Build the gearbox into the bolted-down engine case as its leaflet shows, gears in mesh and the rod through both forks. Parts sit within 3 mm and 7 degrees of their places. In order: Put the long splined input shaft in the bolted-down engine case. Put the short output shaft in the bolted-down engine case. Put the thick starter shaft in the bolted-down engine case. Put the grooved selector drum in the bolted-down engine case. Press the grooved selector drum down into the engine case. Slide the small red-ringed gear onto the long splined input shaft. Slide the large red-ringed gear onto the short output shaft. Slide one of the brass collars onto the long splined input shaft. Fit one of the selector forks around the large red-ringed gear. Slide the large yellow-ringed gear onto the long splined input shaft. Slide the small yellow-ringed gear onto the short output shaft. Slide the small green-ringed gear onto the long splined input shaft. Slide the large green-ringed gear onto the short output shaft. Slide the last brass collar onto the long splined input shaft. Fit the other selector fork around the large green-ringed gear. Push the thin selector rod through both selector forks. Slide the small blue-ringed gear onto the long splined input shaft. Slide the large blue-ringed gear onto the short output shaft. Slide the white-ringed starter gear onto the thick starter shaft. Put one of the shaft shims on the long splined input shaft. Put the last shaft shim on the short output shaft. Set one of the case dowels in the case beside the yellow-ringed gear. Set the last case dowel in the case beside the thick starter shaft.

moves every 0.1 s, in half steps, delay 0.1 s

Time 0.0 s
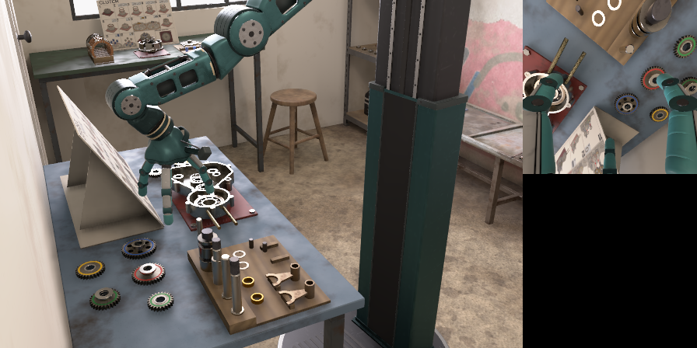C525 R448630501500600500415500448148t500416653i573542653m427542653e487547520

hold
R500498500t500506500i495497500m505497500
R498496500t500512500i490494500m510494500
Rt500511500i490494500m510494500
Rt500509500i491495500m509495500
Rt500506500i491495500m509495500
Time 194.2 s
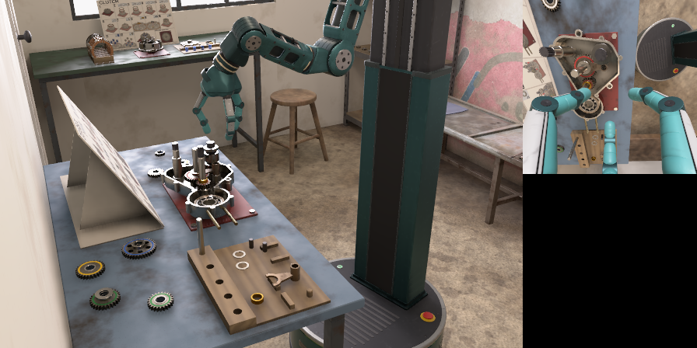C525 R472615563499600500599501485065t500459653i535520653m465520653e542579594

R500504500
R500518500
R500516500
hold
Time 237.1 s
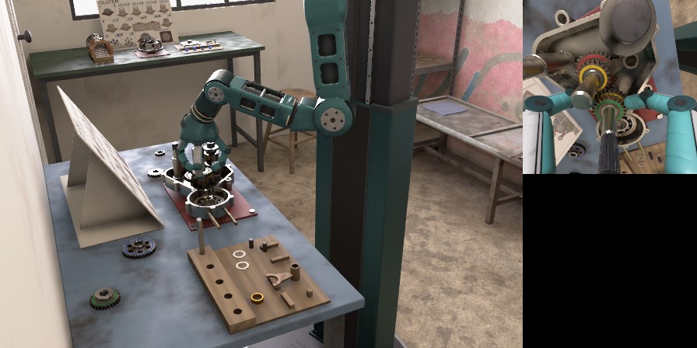C525 R457641554499600498586500448048t500467638i527516637m472516637e536597533

R501468461500486500500t500499500i502501502
R503482430502476500500t500501500
R502494404502470498500t500501500
R495502389502468498500t500500501
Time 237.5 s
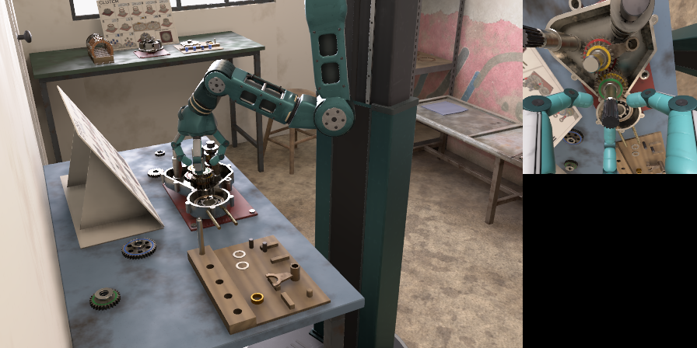C525 R457635547499600498590501456053t500465639i530517639m470517640e537597535

R485504387500470500500
R473506389500474500500
R463508391500478498500
R455506392498484498500
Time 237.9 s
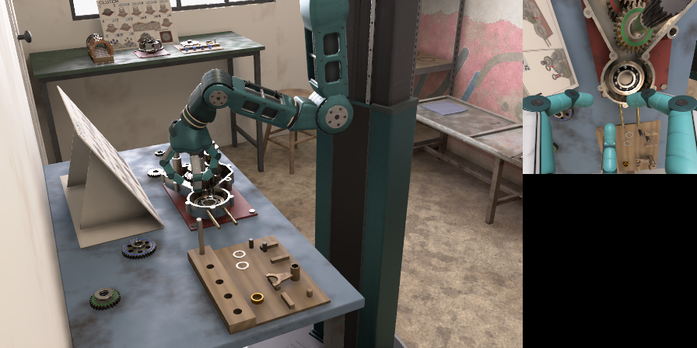C525 R456635527499600500597501474053t500466640i530517639m470517640e532597539

R452506395498486500500
R448504398498488500500
R446504398498490500500
R446504398498490500500
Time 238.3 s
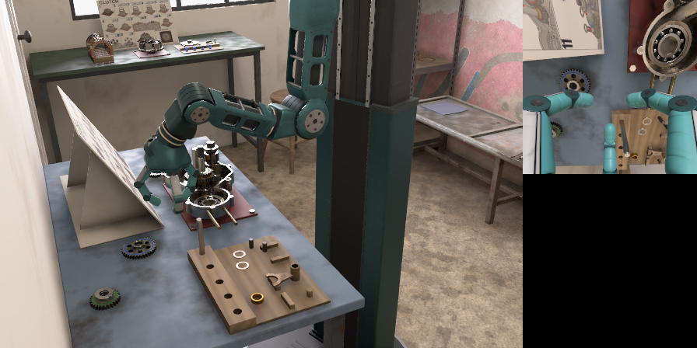C525 R445637502500600501599500487053t500466640i530517639m470517640e517597532

R444506401498490500500
R444506401498490500500
R444504401498490500500
R446506400498492500500
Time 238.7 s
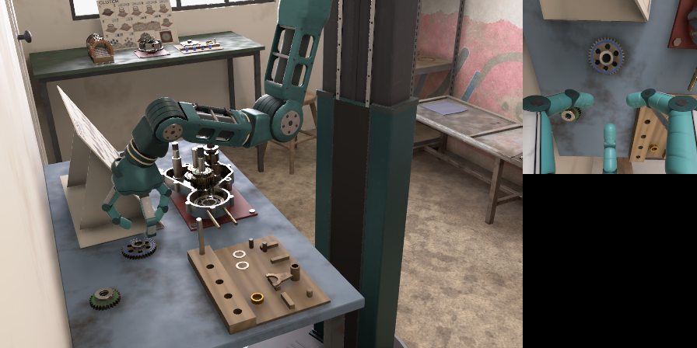C525 R435638484500600500600500493053t500466640i530517639m470517640e502593520

R447512404500492502500
R453524415500492502500
R463532432498492500500
R475534456
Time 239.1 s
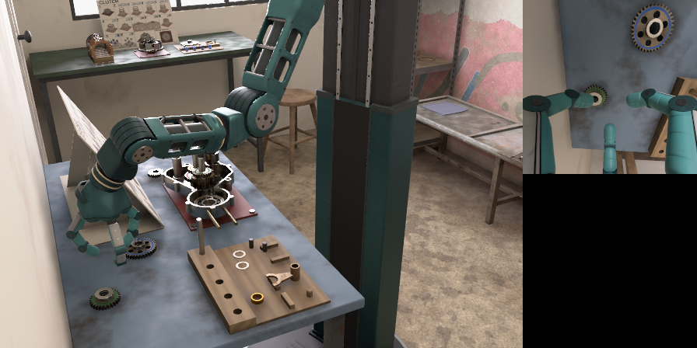C525 R423641462500600501600500500053t500466640i530517639m470517640e490584505

R486530478
R495522493
R500512498
R500506500
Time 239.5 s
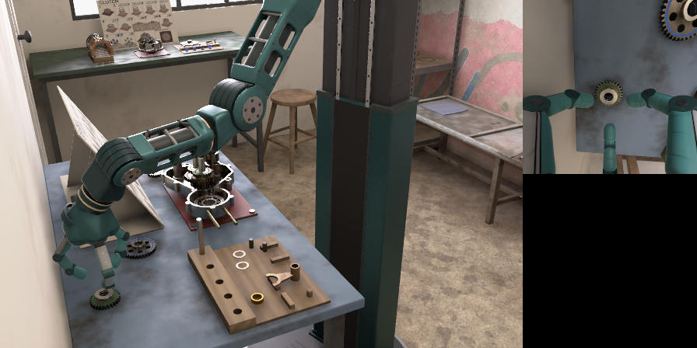C525 R420647455501600500600499502053t500466640i530517639m470517640e485579500

R500504502
hold
hold
hold
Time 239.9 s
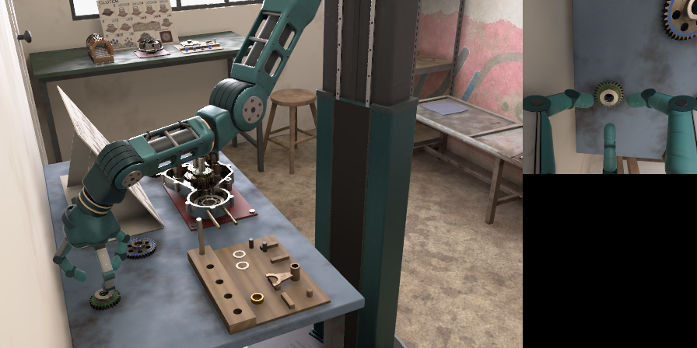C525 R420648455500600500600500502053t500466640i530517639m470517640e485579500

R500514498t500502497i497498497m502499496
R498532498500500502500t500505497i495497497m504498497
R498544498m504498498
R500546498m503498499
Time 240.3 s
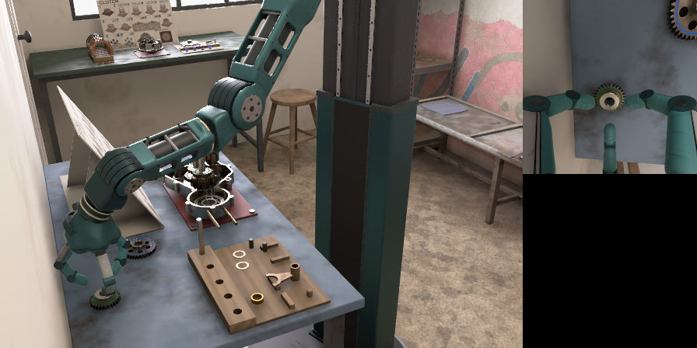C525 R419652455500600500600500502046t500469637i527515637m472516637e484579499

R500538498
R500526500t500499501
R500512500t500499500i496498498m504498498
Rt500501499i499500500m501500500
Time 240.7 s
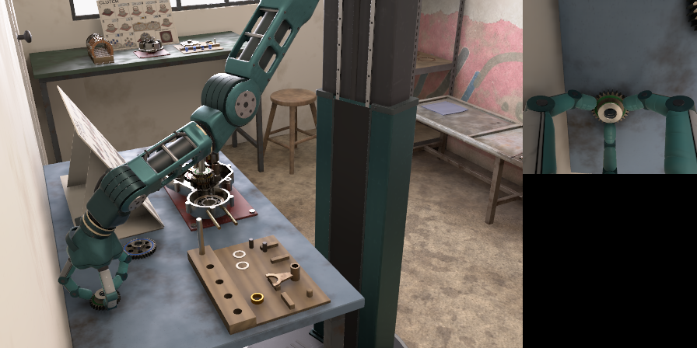C525 R419659455500600500600500502042t500470637i525515636m475515636e482576497

hold
hold
Rt500503501i498499501m502499501
Rt500505501i496498501m504498501
R500502500t500505500
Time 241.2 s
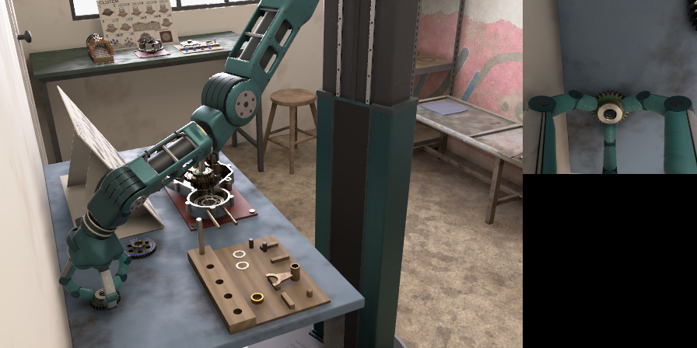C525 R419659455499600500600501502037t500472637i523513636m477513636e482576497

Rt500504500i496498500m504498500
Rt500503500i498499500m499500500
Rt500499500i499500500m501500500
Rt500502498i494497497m506497497
Rt500506495i489494493m512493493
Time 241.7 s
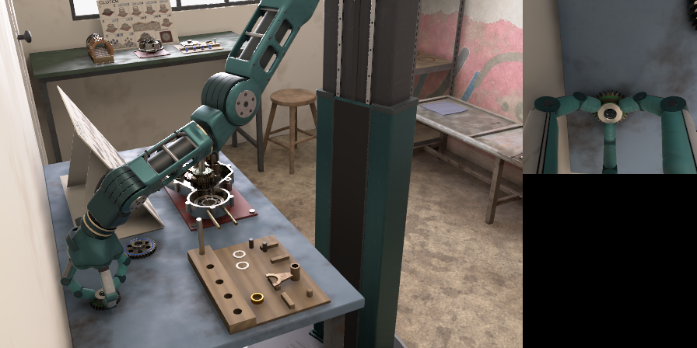C525 R419659455499600500600501502031t500476637i520512637m479512637e481576497

Rt500509494i486492491m514492491
hold
Rt500508496
Ri488493493m512493493
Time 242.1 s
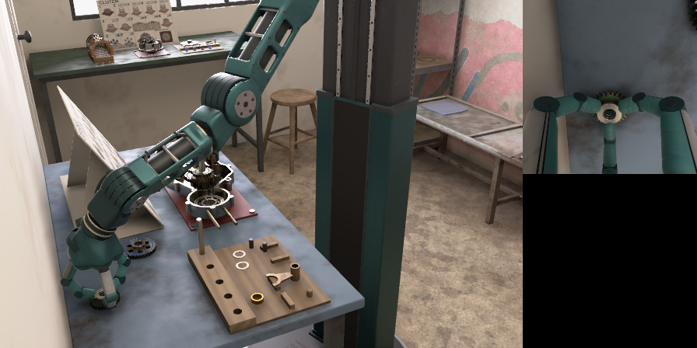C525 R419659455500600500600500502027t500477635i519511635m481511635e481576497

hold
R500498500
R500490500e500490500
R500474500e500474500
R500462500e498462498
R500464500e500464500
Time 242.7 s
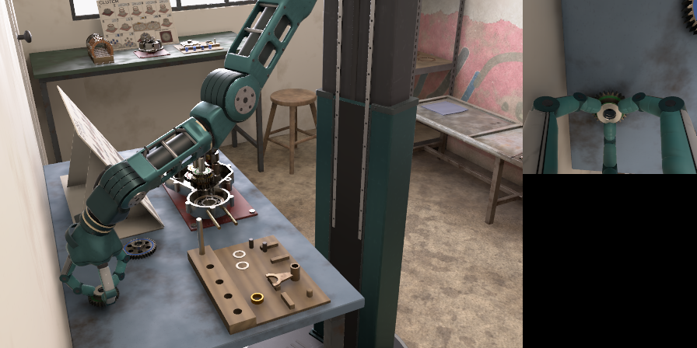C525 R419656455500600500600500502027t500477635i519511635m481511635e482573497

R500478500e498478498
hold
hold
R500484500500496500500
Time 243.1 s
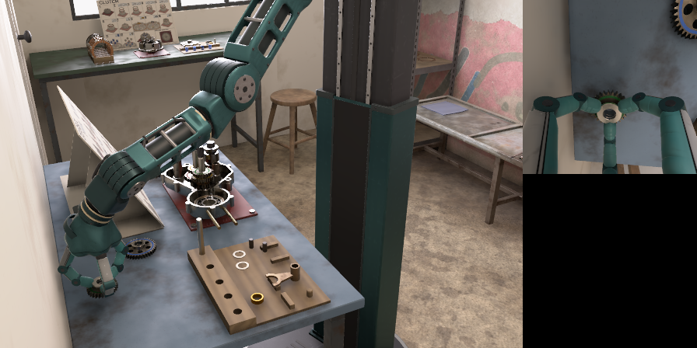C525 R419652455500600500600500502027t500477635i519511635m481511635e481568497

R500466502500492500500
R503442507500500500500
R505422515500508500500
R510406529500514500500
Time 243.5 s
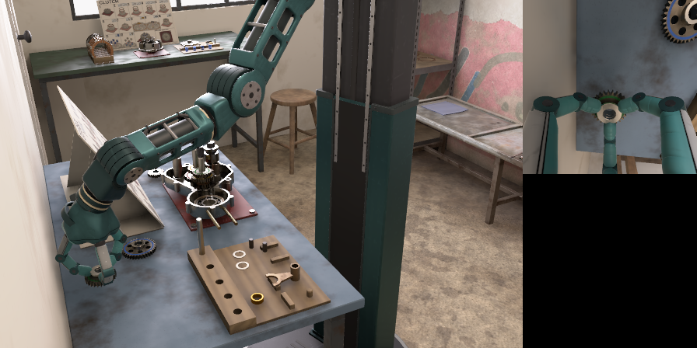C525 R420644456499600500600501503027t500477635i519511635m481511635e484572500

R513402546500514498500
R518410564500518498500
R523420579502522498500
R527436590502524500500
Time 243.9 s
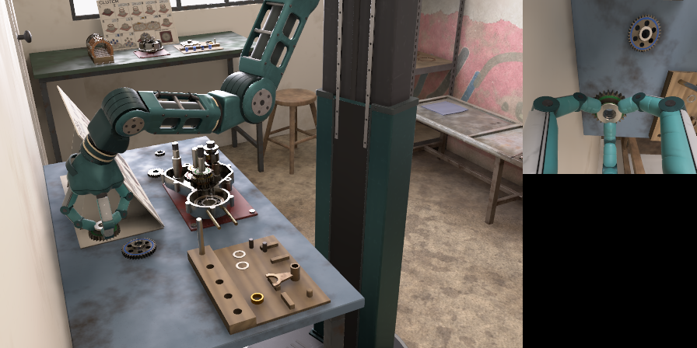C525 R422627464499600499600501494027t500477635i519511635m481511635e489578506

R529448598502526500500
R530462604502528498500
R531470608502530498500
R531480610502530498500
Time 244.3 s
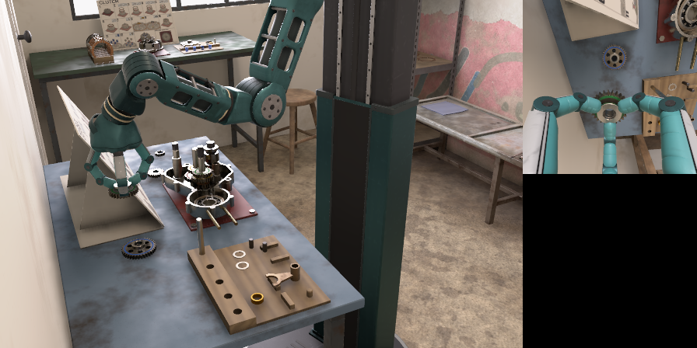C525 R429615486499600499597500474027t500477635i519511635m481511635e495583515

R531486612502532498500
R531492612502532498500
R533496610502530500500
R533500610502530500500
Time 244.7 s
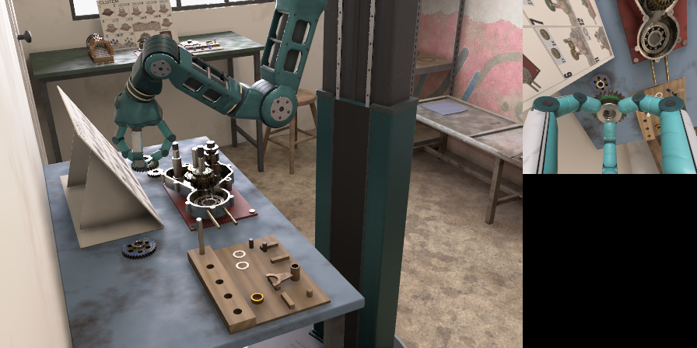C525 R435612509500600499589500454027t500477635i519511635m481511635e501587525

R533500612502530500500
R531500612502530500500
R531500610502530500500
R531502610502530500500
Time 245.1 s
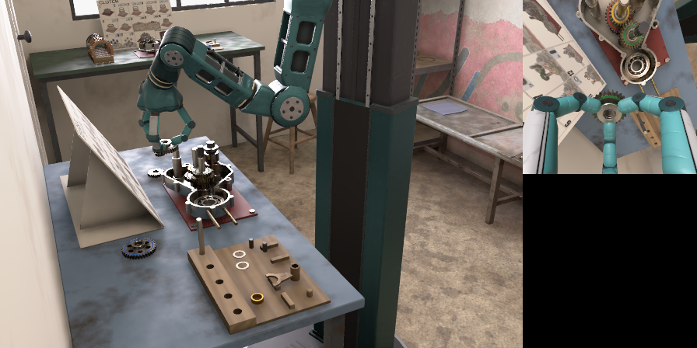C525 R442613532500600499577500436027t500477635i519511635m481511635e509590532

R533506610502530500500
R533514608502530500500
R530524602502528500500i488492492m511492492
R524540585502524500500i488492492m511492492
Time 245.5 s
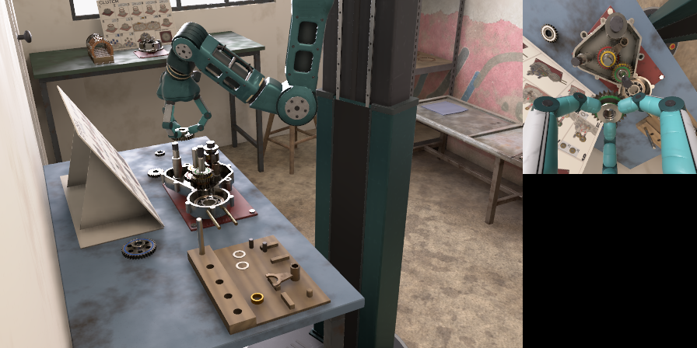C525 R448615554500600499561500421027t500477635i519511635m481511635e515590536

R518548564502518500500i489492492m511492493
R511546537i489492492m511492493
R503534516502504500500i489492492m511492493
R500518502i489492492m511492493
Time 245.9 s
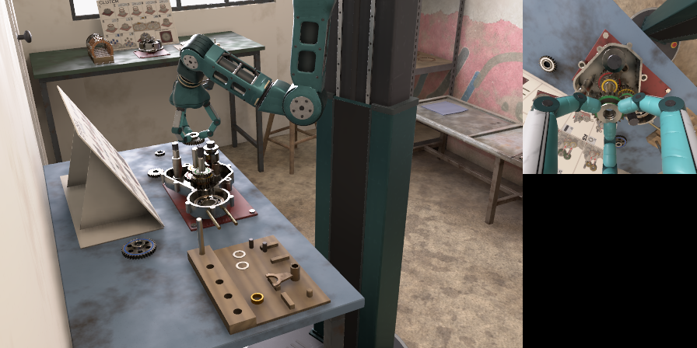C525 R452624565500600499553499415027t500477635i519511635m481511635e520591537

Ri489492492m511492493
Ri489492492m511492492
Ri489492492m511492492
R500500500i489492492m511492492
R500506500500498500500i489492492m511492493
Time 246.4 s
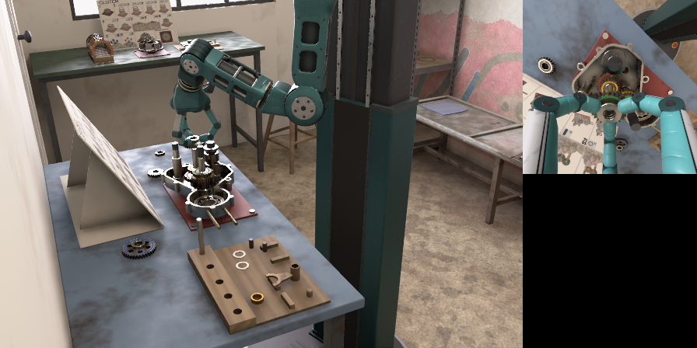C525 R452625565500600500552500415027t500477635i519511635m481511635e521591537

R502512500500496500500i489492492m511492493
R502516500i489492492m511492493
R502520500i489492492m511491493
R500532500i489492492m511491493
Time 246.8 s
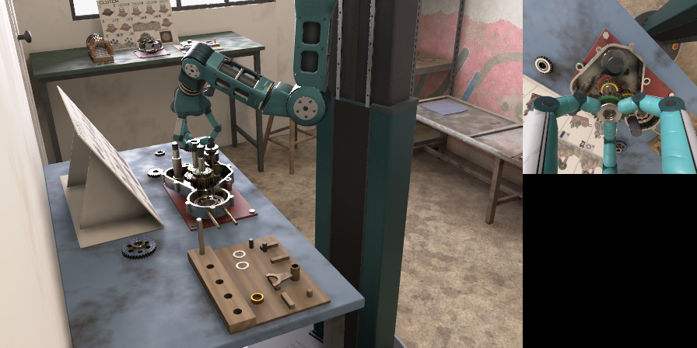C525 R452628565500600500554500416027t500477635i519511635m481511635e522591536

R500544500i489492492m511491492
R502546500i489492492m511491492
R500540500i489492492m511491492
R500530500i489492492m511491492
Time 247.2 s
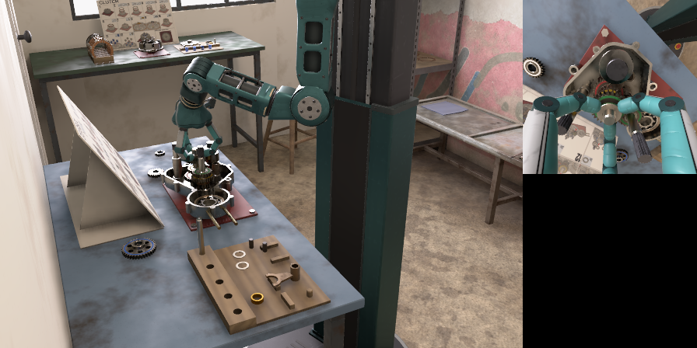C525 R452636565501600500554500416027t500477635i519511635m481511635e524591536

R500522500i489492492m511491492
R500512500i489492492m511491492
Ri489492492m511491492
Ri489491493m511491493
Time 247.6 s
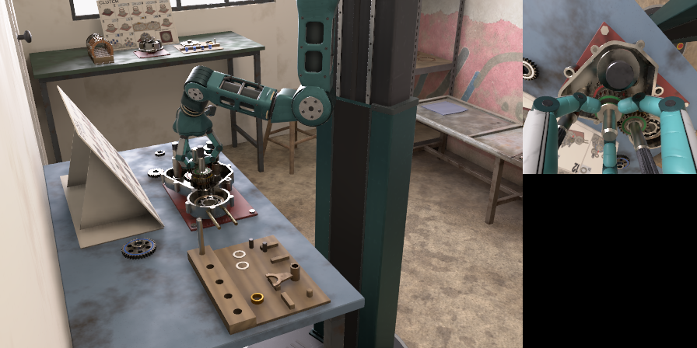C525 R452641566500600500554500416027t500477635i519511635m481511635e525591536

Ri489491493m511491493
Rt500506497i492493495m508493495
Rt500502499i497498498m503498498
Rt500499500i500500499m499500500
Rt500499500i501500500
Rt500498500i501501500m499501500
Rt500498500i501501500m498501500
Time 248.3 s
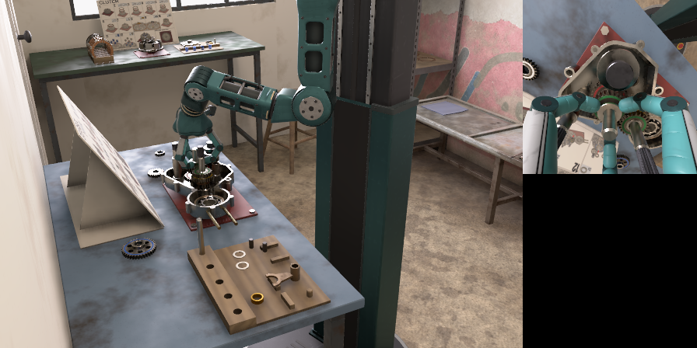C525 R452640566500600500554500416031t500475636i520512636m479512636e525591536

Rt500496500i503502500m497502500
Rt500497500
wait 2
R500498500
R500486500
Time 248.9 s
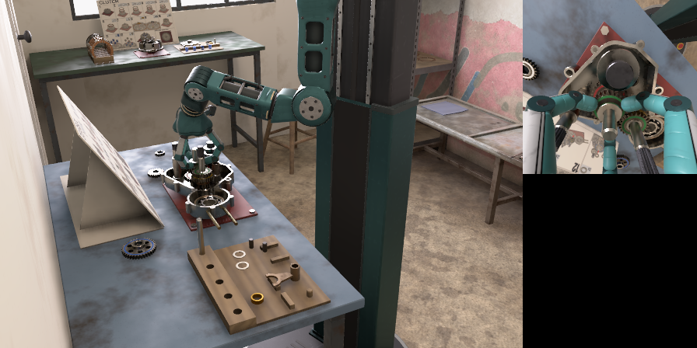C525 R452640566500600500554500416038t500472636i523513636m477513636e525591536

R500472500
R500460500
R500458500t500500501i501501501
R500472500m499501501
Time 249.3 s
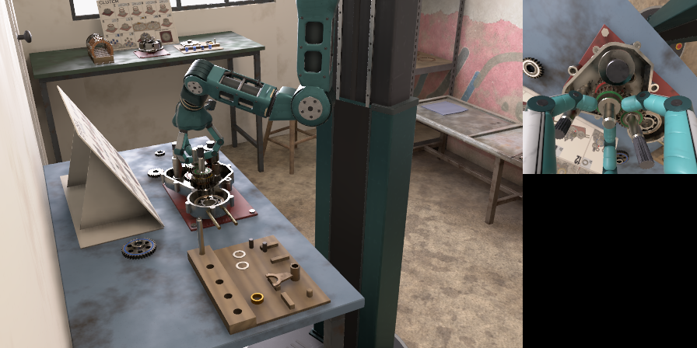C525 R452636566500600500554500416038t500472636i523513636m476514636e525591536

hold
R500508500
R500518500
R502516500
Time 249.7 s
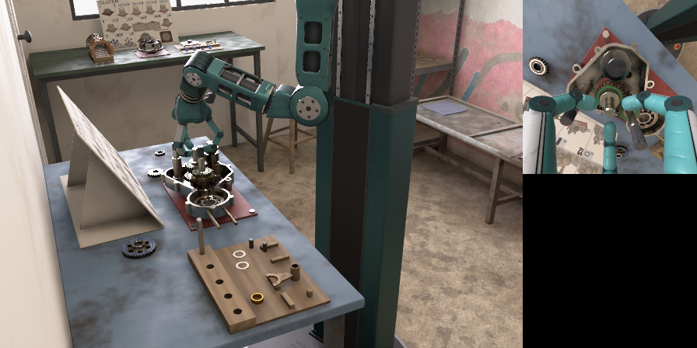C525 R452632566500600500554500416040t500472637i524514637m476514637e524591536

hold
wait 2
Rt500498502i502501502m498501502
Rt500487510i512507511m488507511
Rt500466517i530517517m471517517
